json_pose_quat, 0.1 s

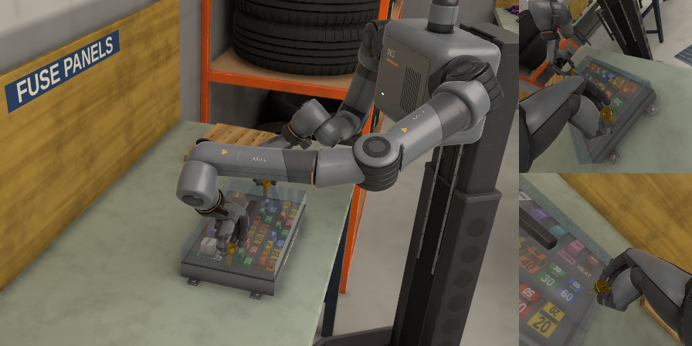R 417 -125 101, 1 1 -100, 91 -42 1, 21, tips 14 27 123, 25 66 124, 6 63 123, -14 42 56. L 588 160 104, 0 0 -100, 76 65 0, 34, tips 16 -22 123, 26 -73 125, 6 -71 124, -13 -41 60. Base. Camera 885 1235 872, -28 -84 -46, -96 29 5
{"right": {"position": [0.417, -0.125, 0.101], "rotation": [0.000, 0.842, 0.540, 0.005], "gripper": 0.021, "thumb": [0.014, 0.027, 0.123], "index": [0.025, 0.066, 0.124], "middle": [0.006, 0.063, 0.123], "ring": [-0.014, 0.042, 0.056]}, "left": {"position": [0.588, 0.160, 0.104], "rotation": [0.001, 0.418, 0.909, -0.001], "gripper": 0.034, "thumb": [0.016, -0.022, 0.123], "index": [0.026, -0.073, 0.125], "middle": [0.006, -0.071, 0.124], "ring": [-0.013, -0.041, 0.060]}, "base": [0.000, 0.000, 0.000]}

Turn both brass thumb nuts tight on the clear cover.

{"right": {"position": [0.419, -0.124, 0.101], "rotation": [0.003, 0.913, 0.409, 0.003], "gripper": 0.006, "thumb": [0.015, 0.029, 0.123], "index": [0.025, 0.065, 0.124], "middle": [0.006, 0.062, 0.122], "ring": [-0.013, 0.042, 0.057]}, "left": {"position": [0.589, 0.159, 0.103], "rotation": [0.000, 0.418, 0.908, -0.001], "gripper": 0.035, "thumb": [0.016, -0.021, 0.123], "index": [0.026, -0.072, 0.125], "middle": [0.006, -0.073, 0.125], "ring": [-0.013, -0.040, 0.065]}}
